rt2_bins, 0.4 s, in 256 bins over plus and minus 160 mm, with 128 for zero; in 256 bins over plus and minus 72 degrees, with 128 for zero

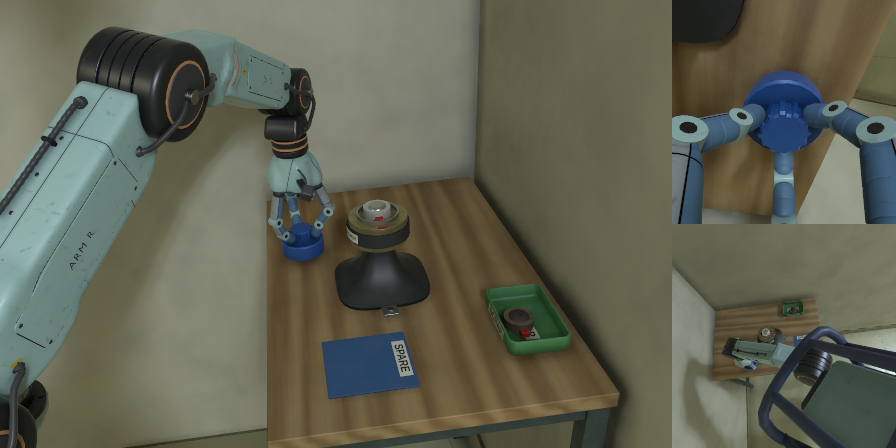R 241 582 49, 0 2 -100, -97 25 1, 35, tips 0 -26 146, 22 13 146, -22 13 146. Base. Camera 311 -345 584, -1 87 -50, 100 -4 -8

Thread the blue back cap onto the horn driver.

0 136 121 192 129 127 150 218 128 128 128 128 128 128 128 128 127 128 128 128
